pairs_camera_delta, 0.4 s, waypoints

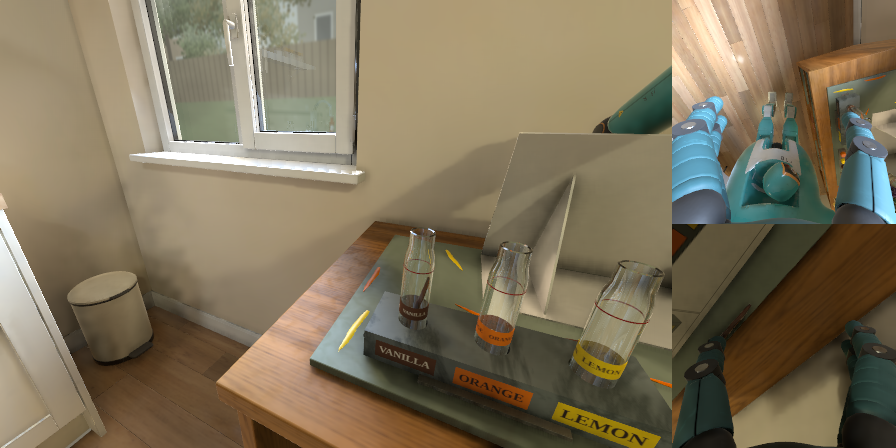R 511 48 588, -4 91 41, -39 -39 83, 126, tips 0 -76 146, 12 74 146, -12 74 146. L -223 -182 95, -1 93 36, 70 -26 67, 126, tips 0 75 145, 12 -74 147, -12 -74 147. Base. Head -46 21. Camera 293, 0 -93 -36

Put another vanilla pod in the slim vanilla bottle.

R: position x=-17 y=-1 z=+8 rotation rx=+0.3 ry=+0.0 rz=+0.2 thumb thumb_x=+0 thumb_y=+1 thumb_z=-1 index index_x=+0 index_y=+0 index_z=+0 middle middle_x=+0 middle_y=+0 middle_z=+0 | L: position x=+0 y=+0 z=+0 | base forward=+0 left=+0 turn_left=+0.0 | head pan=+0.1 tilt=-0.1
